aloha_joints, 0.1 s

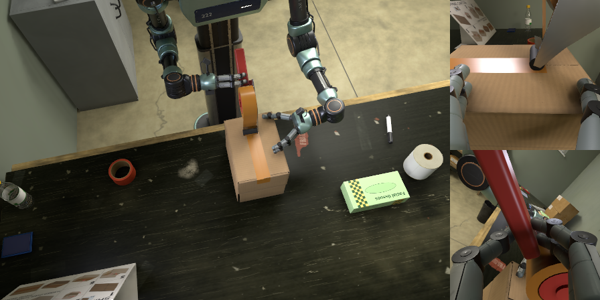R joints -26 -1 130 85 -85 -26, 295 -4 338, 10 99 -5, 76 -4 65, 17, tips 0 -17 146, 12 14 146, -12 20 147. L joints 11 7 79 83 -94 -5, 465 59 207, -4 -97 -23, -100 6 -7, 126, tips 0 74 146, 12 -74 147, -12 -75 146. Torso joints 871. Base. Camera 1082 -213 1318, -47 7 -88, 25 97 -5
[0.189, 0.120, 1.372, 1.457, -1.632, -0.093, 1.00, 0.000, 0.074, 0.146, 0.012, -0.074, 0.147, -0.012, -0.075, 0.146, -0.446, -0.011, 2.275, 1.486, -1.492, -0.450, 0.13, 0.000, -0.017, 0.146, 0.012, 0.014, 0.146, -0.012, 0.020, 0.147, 0.871, 0.000, 0.000, 0.000]

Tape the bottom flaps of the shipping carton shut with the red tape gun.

[0.191, 0.122, 1.358, 1.445, -1.635, -0.114, 1.00, 0.000, 0.076, 0.145, 0.012, -0.073, 0.147, -0.012, -0.074, 0.147, -0.539, -0.024, 2.300, 1.489, -1.492, -0.562, 0.01, 0.000, 0.011, 0.131, 0.012, -0.003, 0.139, -0.012, -0.011, 0.133, 0.871, 0.000, 0.000, 0.000]
